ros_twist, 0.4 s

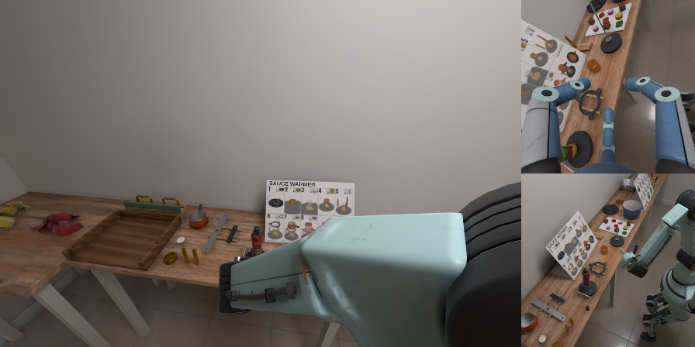R 340 65 221, 37 -74 -57, -67 21 -71, 57, tips 0 -37 147, 31 18 147, -31 18 147. Base. Camera 63 210 697, 88 0 -47, 0 -100 0

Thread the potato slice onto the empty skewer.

twist: {linear: {x: 0.009, y: -0.055, z: -0.010}, angular: {x: 0.32, y: -0.30, z: -0.55}}
gripper: {position: 0.057}
thumb: {thumb_x: 0.000, thumb_y: 0.000, thumb_z: 0.000}
index: {index_x: 0.000, index_y: 0.000, index_z: 0.000}
middle: {middle_x: 0.000, middle_y: 0.000, middle_z: 0.000}
cmd_vel: {linear: {x: 0.000, y: 0.000}, angular: {z: 0.000}}
